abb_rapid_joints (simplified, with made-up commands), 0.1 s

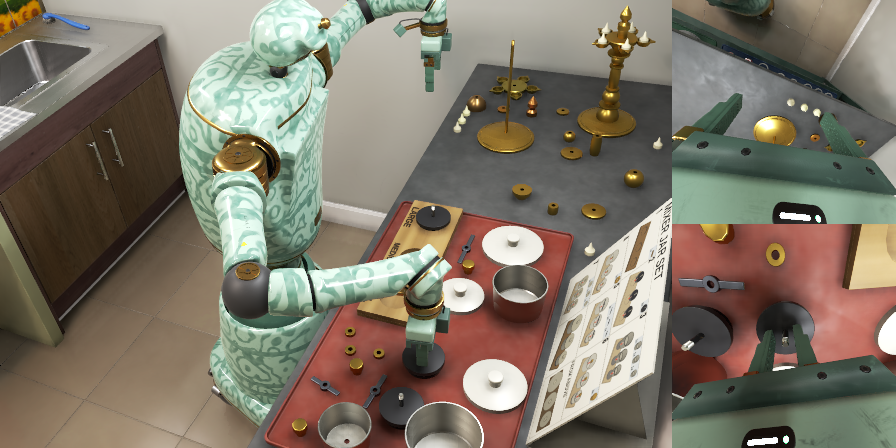R joints 99 72 -91 101 120 -104 61, 486 -416 45, -1 0 -100, -1 100 0, 26. L joints 108 83 -73 123 156 -138 95, 385 384 188, 0 0 -100, 0 100 0, 110. Torso joints 229. Base. Camera 627 -1250 1061, -25 73 -63, 96 25 -9
T_ROB_R: MoveAbsJ [98.8,72.2,-91.1,101.4,120.2,-103.6,61.3], v10, fine, tool0;
T_ROB_R: g_MoveTo 26.2;
T_ROB_L: MoveAbsJ [108.1,82.9,-73.1,123.4,155.7,-137.9,95.3], v10, fine, tool0;
T_ROB_L: g_MoveTo 110.0;
Set_torso [229.4];
Set_base [0.0,0.0,0.0];

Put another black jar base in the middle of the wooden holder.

T_ROB_R: MoveAbsJ [98.7,72.3,-91.1,101.6,120.1,-103.6,61.4], v10, fine, tool0;
T_ROB_R: g_MoveTo 0.2;
Set_base [-0.1,-0.1,0.0];
